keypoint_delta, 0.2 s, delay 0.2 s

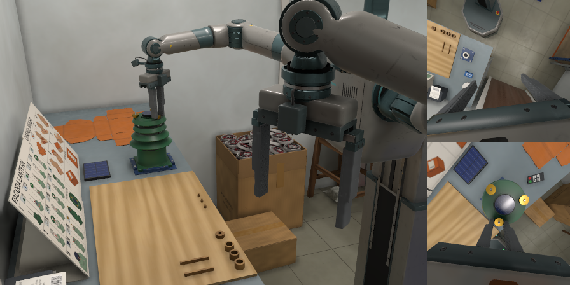R -227 540 1635, 1 100 0, 56 -1 83, 28. L 121 332 577, 0 100 0, 75 0 -66, 128. Base. Camera 770, -1 38 93, 100 2 0

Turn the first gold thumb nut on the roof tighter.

R501500504535499492463500507 L500500500500500500500500500 B500500500
